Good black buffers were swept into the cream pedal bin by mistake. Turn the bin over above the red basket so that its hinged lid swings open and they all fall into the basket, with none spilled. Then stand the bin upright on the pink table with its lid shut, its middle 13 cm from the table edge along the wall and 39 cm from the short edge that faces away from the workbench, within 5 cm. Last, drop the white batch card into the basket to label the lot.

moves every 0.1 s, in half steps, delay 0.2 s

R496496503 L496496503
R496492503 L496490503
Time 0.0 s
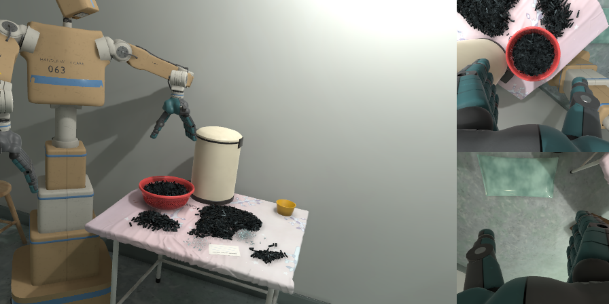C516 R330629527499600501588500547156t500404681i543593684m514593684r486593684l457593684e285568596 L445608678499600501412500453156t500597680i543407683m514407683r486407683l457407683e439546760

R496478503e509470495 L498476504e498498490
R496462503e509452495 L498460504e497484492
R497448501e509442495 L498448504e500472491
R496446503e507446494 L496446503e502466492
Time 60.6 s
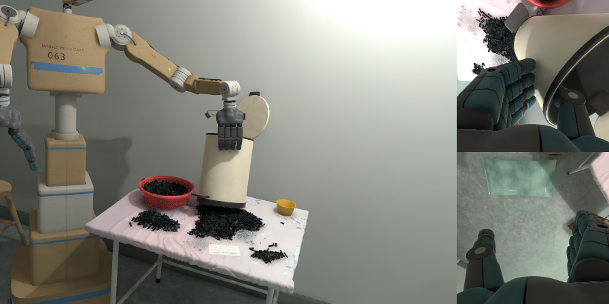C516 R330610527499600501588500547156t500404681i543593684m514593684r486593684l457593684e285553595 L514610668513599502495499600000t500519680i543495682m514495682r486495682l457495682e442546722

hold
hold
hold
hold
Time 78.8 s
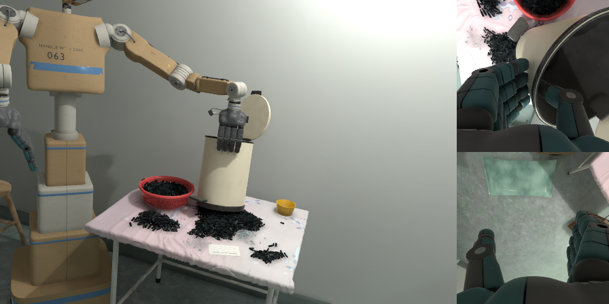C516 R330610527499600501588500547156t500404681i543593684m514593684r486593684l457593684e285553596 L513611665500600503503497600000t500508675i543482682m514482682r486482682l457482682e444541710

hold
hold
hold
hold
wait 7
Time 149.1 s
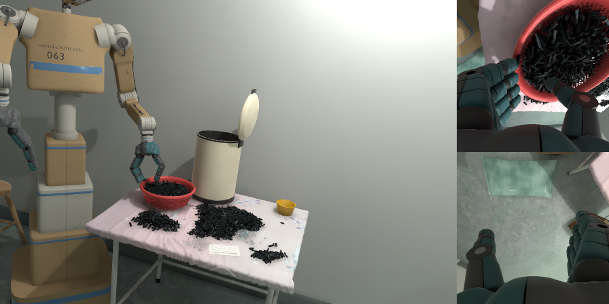C516 R330610527499600501588500547156t500404681i543593684m514593684r486593684l457593684e285552595 L420667680516596477599485504055t500541680i543460684m514460684r486460684l457460684e366586763

L524482496i500504500
L524472496
L520464494
L515454496i500501500
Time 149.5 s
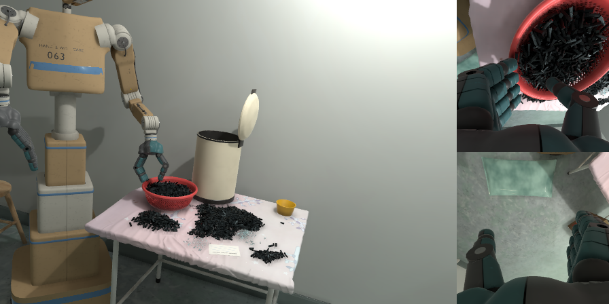C516 R330610527499600501588500547156t500404681i543593684m514593684r486593684l457593684e285552595 L425665679516596477599484504054t500541680i543461684m514461684r486461684l457461684e371585763

L511448496
L504466500
hold
hold
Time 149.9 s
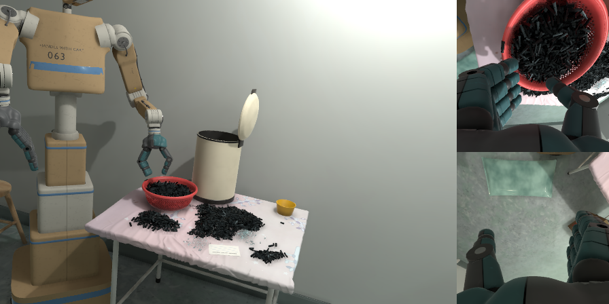C516 R330610527499600501588500547156t500404681i543593684m514593684r486593684l457593684e285552595 L428656678517596476599484504053t500541680i543462684m514462684r486462684l457462684e378583766

hold
hold
hold
hold
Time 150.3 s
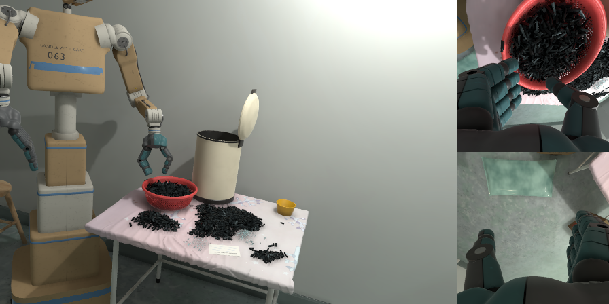C516 R330610527499600501588500547156t500404681i543593684m514593684r486593684l457593684e285552595 L428655678517596476599484504053t500541680i543462684m514462684r486462684l457462684e379583766

hold
hold
hold
hold
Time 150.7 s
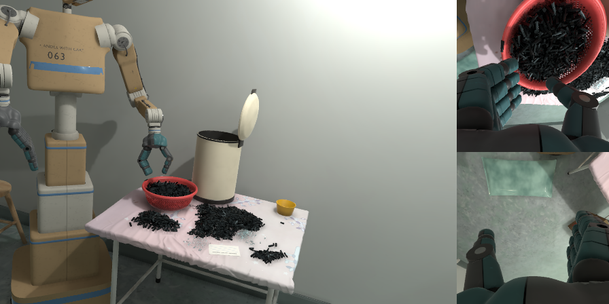C516 R330610527499600501588500547156t500404681i543593684m514593684r486593684l457593684e285552595 L428655678517596476599484504053t500541680i543462684m514462684r486462684l457462684e379583766

hold
hold
hold
hold
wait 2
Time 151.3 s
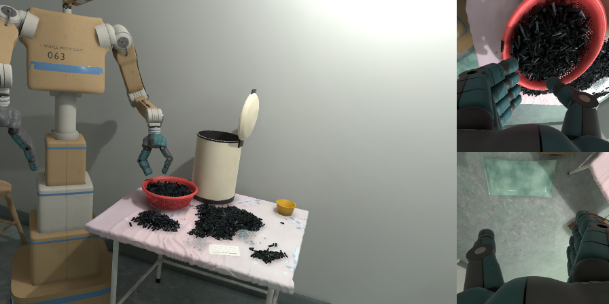C516 R330610527499600501588500547156t500404681i543593684m514593684r486593684l457593684e285552595 L428655678517596476599484504053t500541680i543462684m514462684r486462684l457462684e379583766

hold
hold
hold
hold
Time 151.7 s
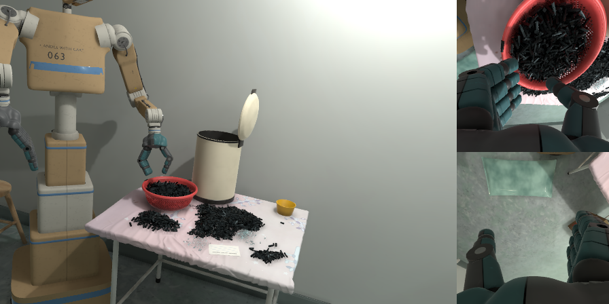C516 R330610527499600501588500547156t500404681i543593684m514593684r486593684l457593684e285552595 L428655678517596476599484504053t500541680i543462684m514462684r486462684l457462684e379583766

hold
hold
hold
hold
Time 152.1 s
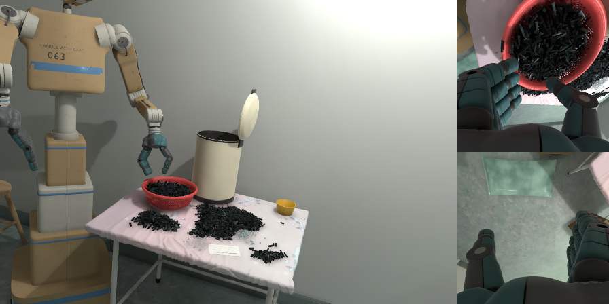C516 R330610527499600501588500547156t500404681i543593684m514593684r486593684l457593684e285552595 L428655678517596476599484504053t500541680i543462684m514462684r486462684l457462684e379583766

hold
hold
hold
hold
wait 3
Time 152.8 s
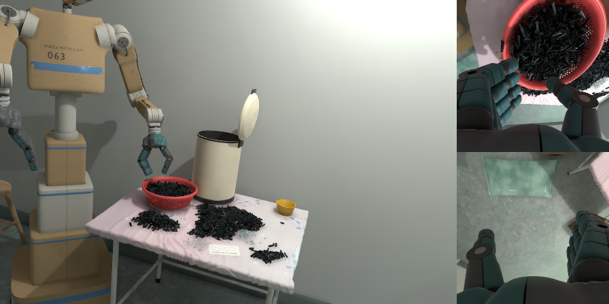C516 R330610527499600501588500547156t500404681i543593684m514593684r486593684l457593684e285552595 L428655678517596476599484504053t500541680i543462684m514462684r486462684l457462684e379583766

hold
hold
hold
hold
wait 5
